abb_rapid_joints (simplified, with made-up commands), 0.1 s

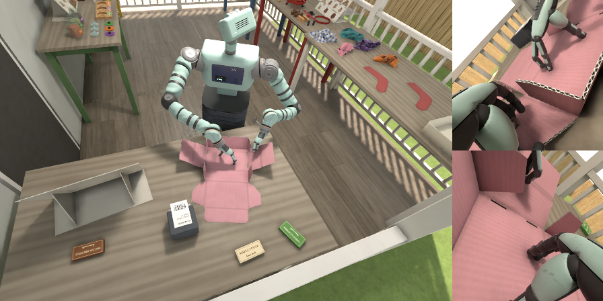R joints 78 28 -74 81 85 -52 17, 526 68 813, 1 1 -100, 40 92 1, 81, tips 12 -9 104, 17 87 105, 3 89 104. L joints 14 46 -14 132 53 -83 51, 449 222 839, 17 -5 -98, -94 29 -18, 30, tips 13 -10 91, 13 -67 91, 5 -36 62. Torso joints 204. Base. Camera 1263 75 1839, -61 -2 -79, -12 99 7
T_ROB_R: MoveAbsJ [78.2,28.0,-73.6,80.9,85.1,-52.1,16.7], v10, fine, tool0;
T_ROB_R: g_MoveTo 80.6;
T_ROB_R: Set_thumb [12.1,-8.9,103.7];
T_ROB_R: Set_index [17.2,87.1,104.9];
T_ROB_R: Set_middle [2.9,89.4,103.6];
T_ROB_L: MoveAbsJ [14.5,45.8,-14.0,131.6,52.8,-83.1,50.8], v10, fine, tool0;
T_ROB_L: g_MoveTo 29.6;
T_ROB_L: Set_thumb [13.0,-9.7,91.1];
T_ROB_L: Set_index [13.0,-67.4,91.3];
T_ROB_L: Set_middle [5.1,-36.3,62.2];
Set_torso [204.2];
Set_base [0.0,0.0,0.0];

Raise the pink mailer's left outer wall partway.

T_ROB_R: MoveAbsJ [78.3,27.2,-74.2,79.3,86.4,-53.1,15.9], v80, fine, tool0;
T_ROB_R: Set_thumb [12.3,-8.9,103.9];
T_ROB_R: Set_index [17.4,88.6,105.0];
T_ROB_R: Set_middle [3.5,89.5,105.0];
T_ROB_L: MoveAbsJ [15.6,44.0,-14.3,132.8,51.4,-84.5,51.8], v100, fine, tool0;
T_ROB_L: g_MoveTo 25.9;
T_ROB_L: Set_thumb [12.8,-13.3,89.3];
T_ROB_L: Set_index [13.2,-67.7,91.3];
T_ROB_L: Set_middle [5.4,-37.2,62.7];
Set_base [0.1,0.0,0.0];
